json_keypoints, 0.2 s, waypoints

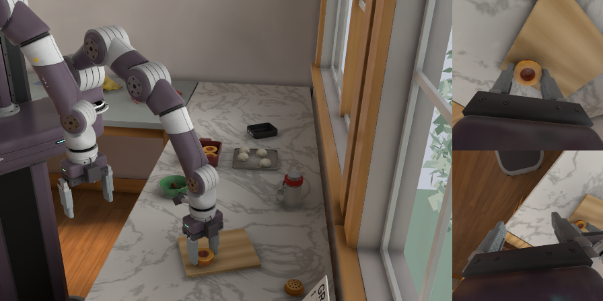R 349 22 220, 0 0 -100, 0 100 0, 94. L 510 245 42, 1 0 -100, 10 99 0, 55. Base. Camera 1293 -438 854, -64 63 -44, 69 72 1
{"right": {"points": [349.7, 22.2, 339.5, 349.5, -35.0, 219.7, 349.5, 79.0, 219.4]}, "left": {"points": [508.9, 244.6, 162.3, 513.6, 281.8, 42.3, 506.0, 207.6, 42.2]}, "base": [0.0, 0.0, 0.000]}

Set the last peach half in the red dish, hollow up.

{"right": {"points": [349.9, 21.8, 339.4, 349.8, -35.4, 219.5, 349.8, 78.6, 219.4]}, "left": {"points": [508.9, 245.1, 179.0, 512.3, 282.7, 59.2, 505.0, 209.2, 58.7]}, "base": [-0.2, 0.1, 0.000]}
